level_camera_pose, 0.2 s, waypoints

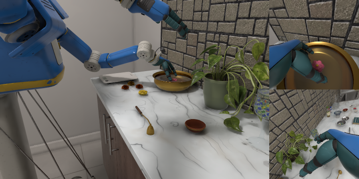R 109 29 622, 55 55 63, 60 27 -76, 96, tips 15 -12 123, 21 106 124, 4 106 125. L 204 311 1015, 51 82 -26, -45 0 -89, 59, tips 15 4 125, 15 -97 125, 6 -44 74. Camera 373, -1 35 94, 100 2 0
R527507405555555563560527424096t500500500i500500500m500500500 L551578504551582474455500411059t500500500i500500500m500500500

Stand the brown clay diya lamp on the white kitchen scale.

L548570503551582474454500411059
